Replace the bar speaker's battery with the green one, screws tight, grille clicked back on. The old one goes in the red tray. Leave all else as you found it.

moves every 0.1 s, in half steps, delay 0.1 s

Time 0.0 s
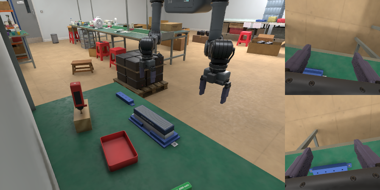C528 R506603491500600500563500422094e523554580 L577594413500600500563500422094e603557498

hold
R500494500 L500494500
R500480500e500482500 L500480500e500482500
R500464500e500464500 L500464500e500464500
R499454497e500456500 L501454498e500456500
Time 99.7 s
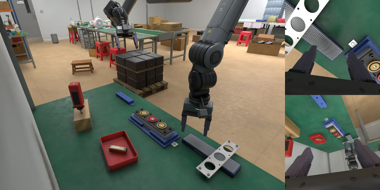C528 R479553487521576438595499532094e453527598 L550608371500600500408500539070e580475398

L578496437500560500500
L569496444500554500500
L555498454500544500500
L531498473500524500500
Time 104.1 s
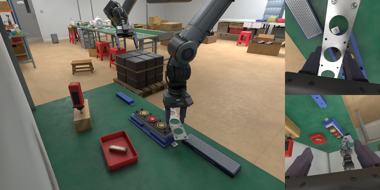C528 R479553487521576438595500531094e453527598 L529606388500600500401500487049e575476397

L425500562502442501500
L428500559500444500500
L437502552500450500500
L461514533500470500500
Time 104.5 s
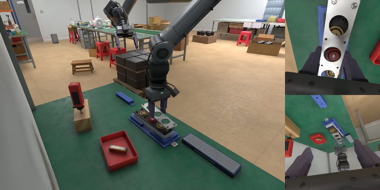C528 R479553487521576438595500531094e453527598 L513606401500600500416500446049e566482397

L483524513500488500500
L495516502
L500504500500498500500
hold
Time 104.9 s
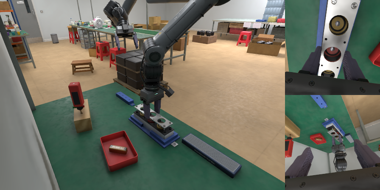C528 R479553488521576438595499531094e453527598 L509610405500600500422500438049e561486398

hold
L501502498
L499504497
hold
L500504500
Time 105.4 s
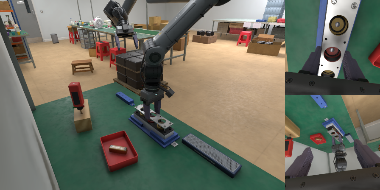C528 R479553487521576438595499531094e453527598 L510610404500600500422500438049e560486399

L500506500
L500506500
L500506500
L502508501
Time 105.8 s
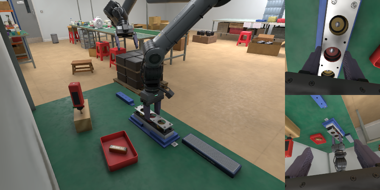C528 R479553487521576438595499531094e453527598 L509611404500600500422500438049e560487399

L502508501
L500506500
hold
hold
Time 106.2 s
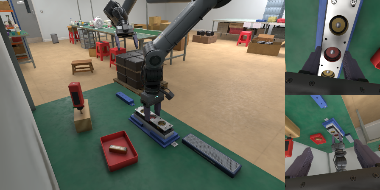C528 R479553487521576438595499531094e453527598 L510613404500600500422500438049e559488399

hold
L500488500
L500478500
L501482498
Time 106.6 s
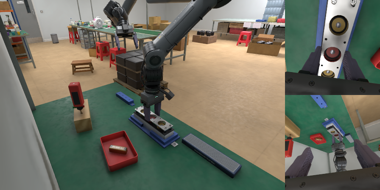C528 R479553488521576438595499531094e453527598 L510612405500600500422500438049e560487399

hold
hold
hold
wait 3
L500502500e492496497
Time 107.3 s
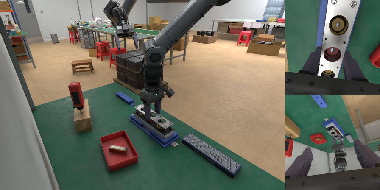C528 R479553487521576438595499531094e453527598 L510610404500600500422500438049e561486399

L500504500
L497504501
L500506500
L500508500
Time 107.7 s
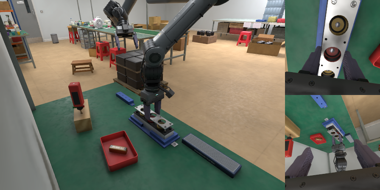C528 R479553487521576438595500531094e453527598 L510611404500600500422500438049e560486398

L500508500
L500508500
L501506498
hold
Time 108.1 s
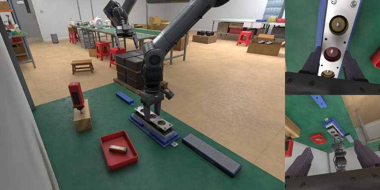C528 R479553487521576438595499531094e453527598 L509613404500600500422500438049e559487399

L500500500
hold
hold
hold
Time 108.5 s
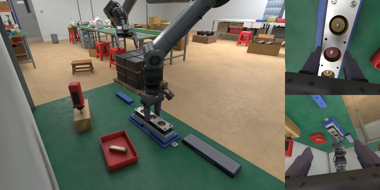C528 R479553487521576438595499531094e453527598 L510613404500600500422500438049e559487399

L500500500500500500513
hold
hold
hold
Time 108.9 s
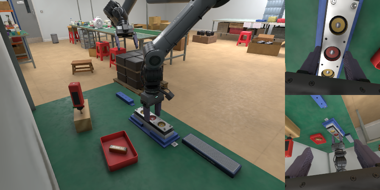C528 R479553487521576438595499531094e453527598 L510613404500600500422500438053e559487399

hold
hold
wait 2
L500504500494500506500
L499508502487502512460
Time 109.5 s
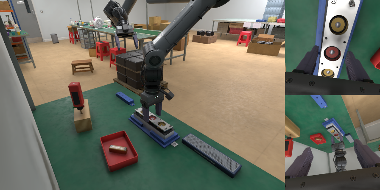C528 R479553487521576438595499531094e453527598 L510613404500600500422500438062e559487399

L501506503490502509460
L500502500497500503460
L497500497500498500460
L500500500500500500490
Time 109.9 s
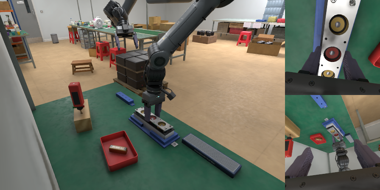C528 R479553487521576438595500531094e453527598 L509614404494600494422492438049e562488399

L502502501500500500490
L500504500503500499490
L500502500506500496500
L499498502510500491500
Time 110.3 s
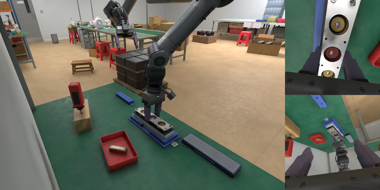C528 R479553487521576438595499531094e453527598 L509614404495600494422492438049e562487399

L501494503510498491500
L501490503506498494500
L504484501
L505480504
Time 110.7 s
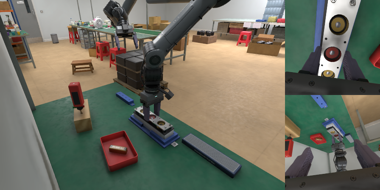C528 R479553487521576438595500531094e453527598 L509612404499600499422499438049e559487399

L503486503
hold
hold
hold
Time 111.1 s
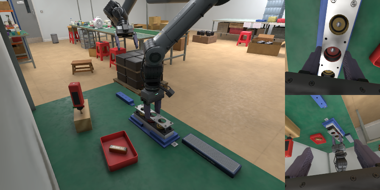C528 R479553487521576438595500532094e453527598 L510610405500600500422500438049e560486398

hold
L499500497501502498500
hold
L498502499
L500504500
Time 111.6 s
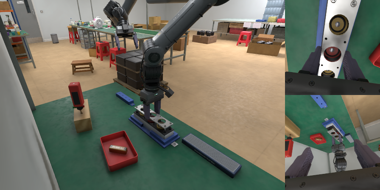C528 R479553487521576438595499531094e453527598 L509610404501600500421501438049e560486398

L500506500
L500506500
L502506501503500499500
L502508501503498499500
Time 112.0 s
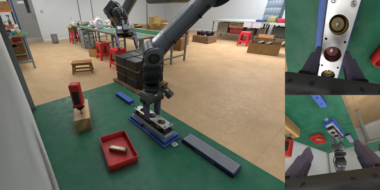C528 R479553487521576438595499531094e453527598 L509612404501600500421501438049e559487399

L500506500
L500504500
hold
hold
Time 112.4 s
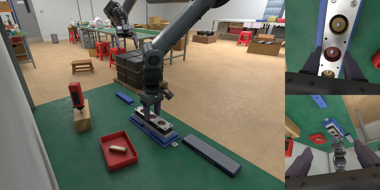C528 R479553487521576438595499531094e453527598 L509613404501600501422502438049e558488399

hold
L500502500
L500504500
L500504500
L500504500
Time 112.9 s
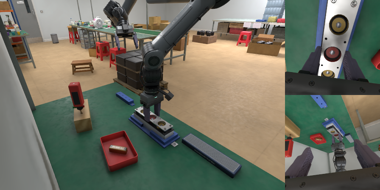C528 R479553487521576438595499531094e453527598 L509614404501600501422502438049e558488399

L500504500
L500506500
hold
hold
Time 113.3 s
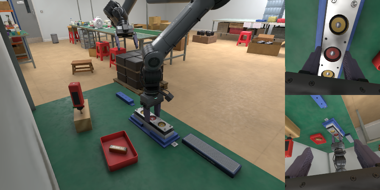C528 R479553487521576438595499531094e453527598 L509615404501600501422502438049e558489399

L500500500500500500513
hold
hold
hold
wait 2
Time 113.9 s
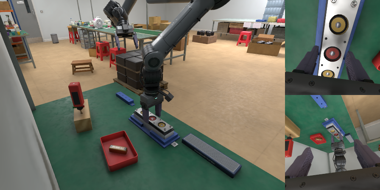C528 R479553487521576438595499531094e453527598 L509615404501600501422502438062e558489399

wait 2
L496470501
L489440500500500500512
L468428499500504500500
L446430504500508500500
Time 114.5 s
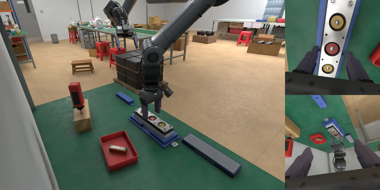C528 R479553487521576438595499532094e453527598 L508608405501600501422501438062e560485398

L425436507500508500500e457480495
L419442507500510500500
L419444507500510500500
L421444508500510500500
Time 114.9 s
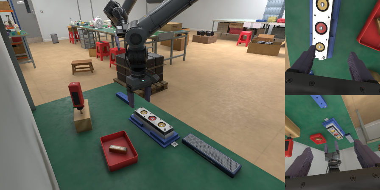C528 R479553487521576438595500531094e453527598 L493593406501600501418501443074e552481397

L419444507500510500500
L419444507500510500500
L417444506500508500500
L417446506500508500500
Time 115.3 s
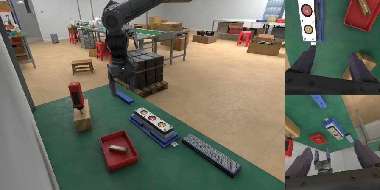C528 R479553487521576438595500531094e453527598 L476581408501600501414501449074e540478398

L413454507500510500500
L410464508500510500500e415478529
L406476509498510499500e411484540
L402486507497510501500
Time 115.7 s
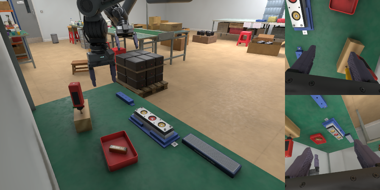C528 R479553487521576438595500531094e453527598 L456571409501600501410501456074e523474403

L401496509499510502500
L404498508500510500500
L417500506500508500500
L435500502499506502500
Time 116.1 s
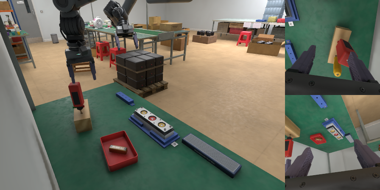C528 R479553487521576438595500531094e453527598 L435569412501600501407501463074e502474418

L467500499
L490500499
hold
hold
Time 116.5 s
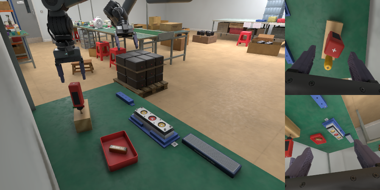C528 R479553487521576438595499531094e453527598 L426569412500600501406500466074e492475430

L499528497501522498500
L497556497501544496500e460538577
L496566501501534498500e464552589
L494566498499512502500
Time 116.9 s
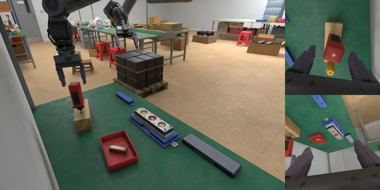C528 R479553487521576438595499531094e453527598 L426575412502600501402502481074e488479438

L498564495499502502500
L501562496500500500460
L500542500500500500460e508520503
L500516500500500500460e504504495
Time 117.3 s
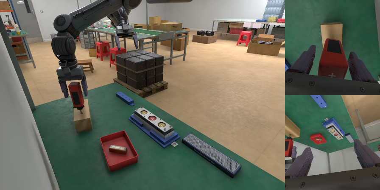C528 R479553487521576438595499532094e453527598 L425589412502600501401502488074e487489447

Le501498498
L501500498500498500460
L502502501500500500460
L502502501500500500490
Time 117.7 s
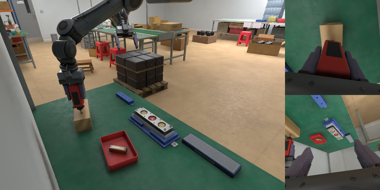C528 R479553487521576438595500532094e453527598 L425591412501600501401502487047e488490446

L500502500500500500490
L500502500500500500490
hold
hold
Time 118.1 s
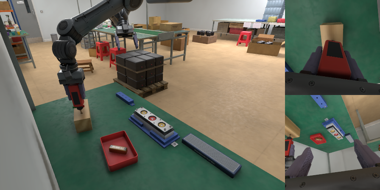C528 R479553487521576438595499531094e453527598 L425591412502600501401502488046e488490446

hold
hold
hold
hold
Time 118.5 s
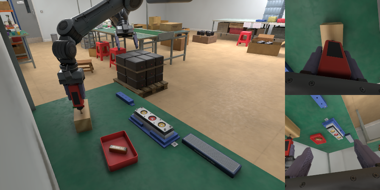C528 R479553487521576438595499531094e453527598 L425591412502600502401502488046e488490446

hold
hold
hold
hold
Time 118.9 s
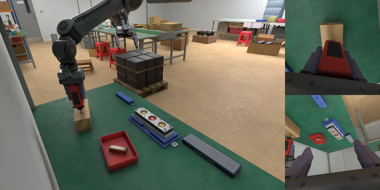C528 R479553487521576438595499531094e453527598 L425591412502600502401502488046e488490446

hold
hold
L501470498
L503438499
